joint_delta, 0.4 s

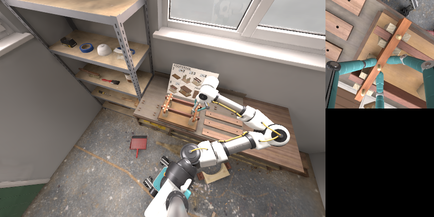R joints 76 133 -52 134 116 -94 -14, 207 -552 190, -1 0 -100, 94 35 0, 23, tips 0 -12 200, 17 11 199, -18 10 199. Torso joints 243. Base. Head -50 60. Camera 143 -55 950, 32 -38 -87, -77 -64 0

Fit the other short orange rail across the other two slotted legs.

R510499481508487507502485t500512495i497491498m503491498 B500500500
